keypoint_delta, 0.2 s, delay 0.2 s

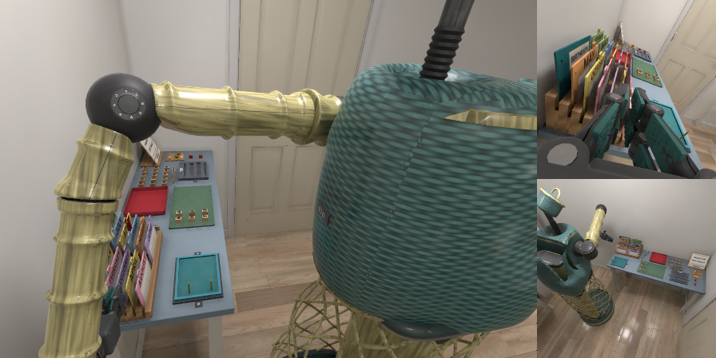R -328 622 443, -16 26 95, 98 -9 19, 8. Base. Camera 1596, 4 50 87, 100 -8 0

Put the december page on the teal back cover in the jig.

R483553509486482500494479504 B500500500
